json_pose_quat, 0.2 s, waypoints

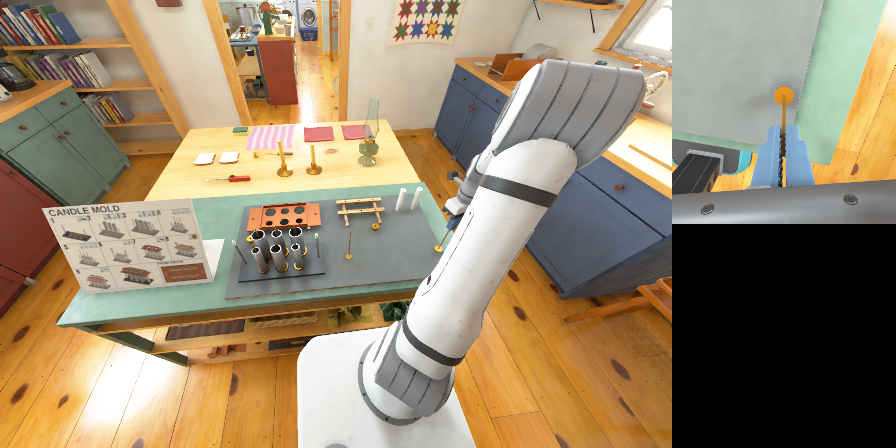R 442 -303 165, 0 0 -100, 28 -96 0, 3. Base. Head -7 49. Camera 1 140 739, 65 -8 -75, -12 -99 0
{"arm": {"position": [0.442, -0.303, 0.165], "rotation": [0.000, 0.990, 0.139, 0.000], "gripper": 0.003}, "base": [0.000, 0.000, 0.000], "head": [-0.122, 0.855]}

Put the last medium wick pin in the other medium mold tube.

{"arm": {"position": [0.441, -0.293, 0.207], "rotation": [0.001, 0.990, 0.139, 0.001], "gripper": 0.000}, "head": [-0.120, 0.855]}
